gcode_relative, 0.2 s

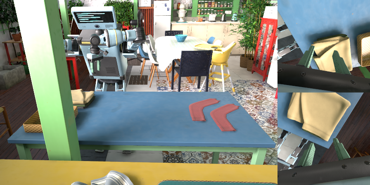R 464 -197 284, 1 1 -100, 71 -70 1, 50. L 491 78 248, -3 -8 -100, 91 -42 1, 49. Base. Camera 1862 594 663, -91 -14 -38, -15 99 -2

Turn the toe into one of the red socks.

M100 (base) 0.8 23.1 0.0
